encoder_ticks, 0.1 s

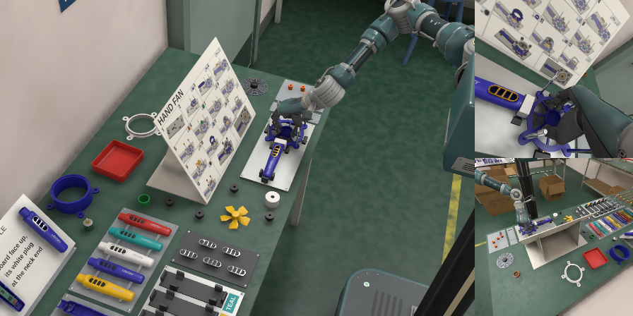R joints 76 53 -114 108 25 -56 96, 521 -197 787, 0 0 -100, 99 -17 0, 32, tips 16 22 124, 24 67 125, 6 72 125, -10 42 57, -21 41 52. Torso joints 709. Base. Camera 292 1066 1963, 20 -67 -72, -94 -34 5
2909,2654,756,3278,2331,1408,3139,32,16,22,124,24,67,125,6,72,125,-10,42,57,-21,41,52,709,0,0,2048

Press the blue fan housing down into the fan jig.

2909,2657,756,3280,2331,1410,3137,17,15,40,120,23,59,123,6,61,122,-11,42,57,-21,42,51,709,0,0,2048
